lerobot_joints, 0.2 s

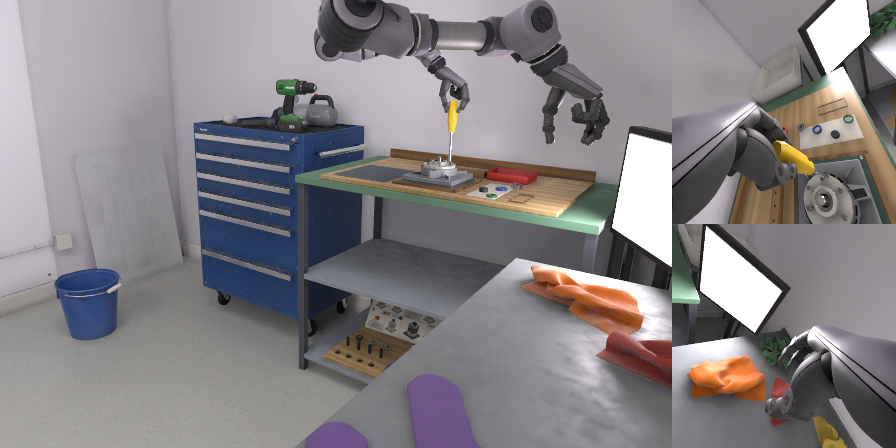R joints -21 28 114 11 -57 26, 381 -399 1120, 0 0 -100, 98 -17 0, 52, tips 15 13 125, 24 80 125, 5 80 125, -11 40 66, -27 38 59. L joints -6 28 103 37 -59 -18, 451 378 1111, 2 2 -100, -93 37 -1, 20, tips 15 -28 124, 22 -63 125, 5 -63 125, -12 -43 56, -28 -40 50. Torso joints 795. Base. Camera -217 -1325 1243, 16 95 -29, 99 -16 1
{"right_j1.pos": -21.1, "right_j2.pos": 27.7, "right_j3.pos": 114.4, "right_j4.pos": 10.8, "right_j5.pos": -56.5, "right_j6.pos": 25.5, "right_grip.pos": 54, "right_thumb_x.pos": 15.0, "right_thumb_y.pos": 12.9, "right_thumb_z.pos": 124.6, "right_index_x.pos": 23.5, "right_index_y.pos": 80.4, "right_index_z.pos": 125.3, "right_middle_x.pos": 5.0, "right_middle_y.pos": 79.9, "right_middle_z.pos": 125.0, "right_ring_x.pos": -11.3, "right_ring_y.pos": 40.1, "right_ring_z.pos": 65.9, "right_little_x.pos": -27.0, "right_little_y.pos": 37.5, "right_little_z.pos": 59.2, "left_j1.pos": -6.2, "left_j2.pos": 27.9, "left_j3.pos": 103.3, "left_j4.pos": 37.3, "left_j5.pos": -58.7, "left_j6.pos": -18.0, "left_grip.pos": 21, "left_thumb_x.pos": 14.7, "left_thumb_y.pos": -27.6, "left_thumb_z.pos": 124.2, "left_index_x.pos": 21.9, "left_index_y.pos": -63.3, "left_index_z.pos": 125.3, "left_middle_x.pos": 5.0, "left_middle_y.pos": -62.8, "left_middle_z.pos": 124.8, "left_ring_x.pos": -11.8, "left_ring_y.pos": -42.8, "left_ring_z.pos": 55.7, "left_little_x.pos": -27.7, "left_little_y.pos": -40.1, "left_little_z.pos": 50.5, "t1.pos": 795.2, "forward.pos": 0.0, "left.pos": 0.0, "turn_left.pos": 0.0}

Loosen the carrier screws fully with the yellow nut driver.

{"right_j1.pos": -21.1, "right_j2.pos": 27.7, "right_j3.pos": 114.3, "right_j4.pos": 10.7, "right_j5.pos": -56.6, "right_j6.pos": 25.5, "right_grip.pos": 55, "right_thumb_x.pos": 15.1, "right_thumb_y.pos": 13.8, "right_thumb_z.pos": 123.8, "right_index_x.pos": 23.6, "right_index_y.pos": 80.7, "right_index_z.pos": 125.9, "right_middle_x.pos": 5.0, "right_middle_y.pos": 80.8, "right_middle_z.pos": 125.6, "right_ring_x.pos": -11.5, "right_ring_y.pos": 40.1, "right_ring_z.pos": 66.0, "right_little_x.pos": -27.3, "right_little_y.pos": 37.3, "right_little_z.pos": 58.8, "left_j1.pos": 2.4, "left_j2.pos": 33.7, "left_j3.pos": 93.3, "left_j4.pos": 63.6, "left_j5.pos": -69.8, "left_j6.pos": -53.7, "left_grip.pos": 6, "left_thumb_x.pos": 20.1, "left_thumb_y.pos": -65.6, "left_thumb_z.pos": 108.0, "left_index_x.pos": 19.9, "left_index_y.pos": -40.7, "left_index_z.pos": 115.6, "left_middle_x.pos": 5.0, "left_middle_y.pos": -45.5, "left_middle_z.pos": 116.5, "left_ring_x.pos": -11.7, "left_ring_y.pos": -42.8, "left_ring_z.pos": 55.6, "left_little_x.pos": -27.5, "left_little_y.pos": -40.2, "left_little_z.pos": 50.4, "t1.pos": 795.2, "forward.pos": 0.2, "left.pos": 0.2, "turn_left.pos": 0.0}
